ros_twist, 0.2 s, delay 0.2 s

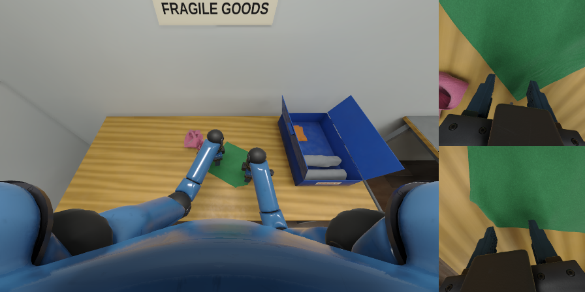R 390 -158 62, 0 0 -100, 97 -25 0, 53. L 487 19 61, 0 0 -100, -97 -25 0, 54. Base. Head 0 58. Camera 100 0 830, 53 0 -85, 0 -100 0

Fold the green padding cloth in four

right_twist: {linear: {x: 0.040, y: -0.006, z: -0.011}, angular: {x: 0.00, y: -0.03, z: -0.23}}
right_gripper: {position: 0.053}
left_twist: {linear: {x: 0.023, y: -0.040, z: -0.011}, angular: {x: 0.01, y: 0.01, z: -0.62}}
left_gripper: {position: 0.054}
cmd_vel: {linear: {x: 0.000, y: 0.000}, angular: {z: 0.00}}
head: {pan: 0.00, tilt: 0.00}
